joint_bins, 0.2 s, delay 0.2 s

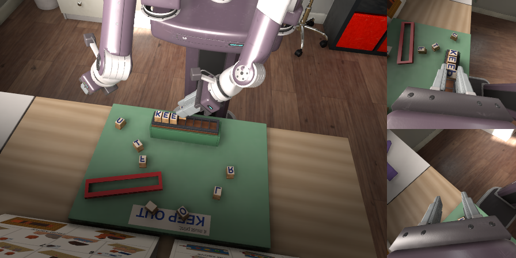R joints 3 9 63 67 145 -71 145, 363 -325 183, -40 -52 -75, -79 61 0, 48. L joints -17 -2 81 66 70 45 51, 387 -65 153, 0 -70 -72, -100 0 0, 25. Torso joints 698. Base. Camera 899 -2 765, -59 -3 -81, -13 99 5

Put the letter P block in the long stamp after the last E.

128 128 128 128 128 128 128 129 128 128 128 128 128 128 128 56 128 128 128 128
